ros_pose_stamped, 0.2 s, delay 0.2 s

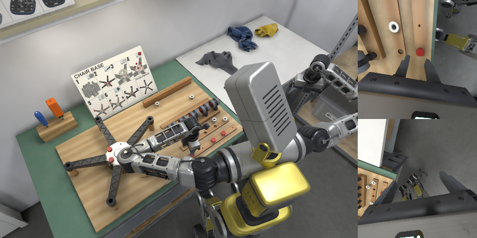R 300 -380 257, 0 0 -100, -57 -82 0, 110. L 279 181 95, 0 0 -100, -100 -3 0, 39. Base. Camera -231 401 1124, 55 -18 -81, -31 -95 -1
right_pose: {position: {x: 0.3002, y: -0.3802, z: 0.2574}, orientation: {x: -0.954, y: 0.301, z: 0.001, w: 0.000}}
right_gripper: {position: 0.1100}
left_pose: {position: {x: 0.2794, y: 0.1805, z: 0.0949}, orientation: {x: -0.718, y: 0.696, z: -0.001, w: 0.003}}
left_gripper: {position: 0.0387}
base: {forward: 0.0000, left: 0.0000, turn_left: 0.000}

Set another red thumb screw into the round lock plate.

right_pose: {position: {x: 0.3002, y: -0.3801, z: 0.2574}, orientation: {x: -0.954, y: 0.301, z: 0.001, w: 0.001}}
left_pose: {position: {x: 0.2732, y: 0.1719, z: 0.0810}, orientation: {x: -0.724, y: 0.690, z: -0.003, w: 0.000}}
